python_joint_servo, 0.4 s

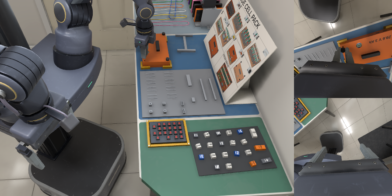R joints -20 -4 -16 116 -23 70 12, 327 -263 277, 0 0 -100, 0 -100 0, 110. L joints -16 26 -48 133 5 19 152, 293 323 74, 0 0 -100, -7 100 0, 14. Torso joints 542. Base. Camera 629 -432 777, -25 58 -77, 92 40 1
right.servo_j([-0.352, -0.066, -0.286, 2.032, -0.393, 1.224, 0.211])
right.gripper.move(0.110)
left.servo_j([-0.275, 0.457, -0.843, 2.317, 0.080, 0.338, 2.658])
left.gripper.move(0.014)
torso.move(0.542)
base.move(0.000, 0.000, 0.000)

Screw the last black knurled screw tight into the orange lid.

right.servo_j([-0.352, -0.067, -0.286, 2.032, -0.393, 1.225, 0.212])
left.servo_j([-0.196, 0.501, -0.774, 2.314, 0.117, 0.285, 2.623])
left.gripper.move(0.000)
